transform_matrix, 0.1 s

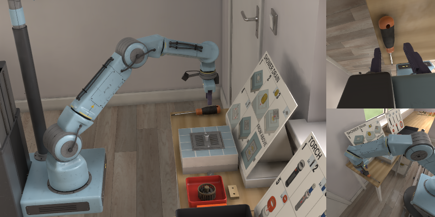R 620 284 72, 0 0 -100, 0 -100 0, 47. Base. Camera 404 -1583 1078, 1 87 -49, 100 -5 -5
matrix: 1.000 0.002 -0.001 0.620 0.002 -1.000 0.001 0.284 -0.001 -0.001 -1.000 0.072; gripper: 0.047
base: 0.000 0.000 0.000

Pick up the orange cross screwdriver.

matrix: 1.000 0.001 -0.001 0.622 0.001 -1.000 0.002 0.282 -0.001 -0.002 -1.000 0.040
